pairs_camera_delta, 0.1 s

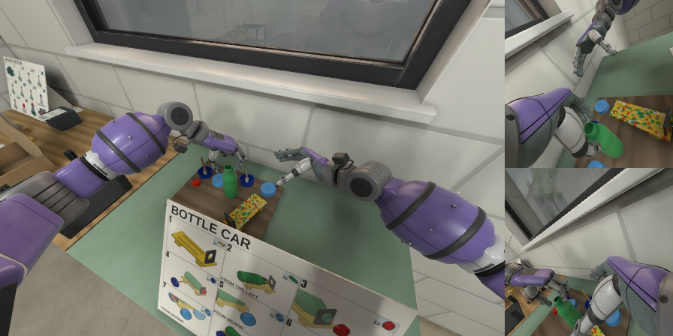R 75 -1 527, -86 29 42, 11 -70 70, 96, tips 15 -12 123, 21 106 124, 4 106 125, -13 107 122. L -79 -1 595, 3 70 71, -96 21 -17, 46, tips 15 -17 124, 23 -77 125, 6 -78 125, -10 -40 66. Base. Camera 565, 0 -71 -71

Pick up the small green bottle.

R: position x=+0 y=+0 z=+0 thumb thumb_x=+0 thumb_y=+0 thumb_z=+0 index index_x=+0 index_y=+0 index_z=+0 middle middle_x=+0 middle_y=+0 middle_z=+0 ring ring_x=+0 ring_y=+0 ring_z=+0 | L: rotation rx=+0.1 ry=+0.0 rz=+0.0 grip=-3 thumb thumb_x=+0 thumb_y=-3 thumb_z=+0 index index_x=+0 index_y=+2 index_z=+0 middle middle_x=+0 middle_y=+2 middle_z=+0 ring ring_x=+0 ring_y=+1 ring_z=-1 | base forward=+0 left=+0 turn_left=+0.0
